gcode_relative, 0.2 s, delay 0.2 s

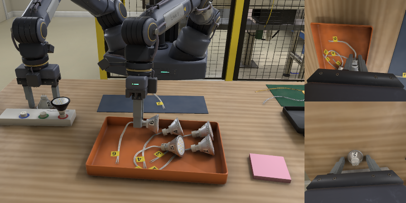R 632 -242 14, 0 0 -100, -14 99 0, 67. L 716 68 42, 26 2 -97, -96 -8 -26, 16. Camera 1336 219 450, -86 -16 -48, -18 98 0

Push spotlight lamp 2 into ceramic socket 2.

T1 G91 G1 X0.1 Y-0.4 Z0.3
T2 G91 G1 X0.0 Y0.0 Z0.0 A0.0 B0.0 C0.0 S0.2
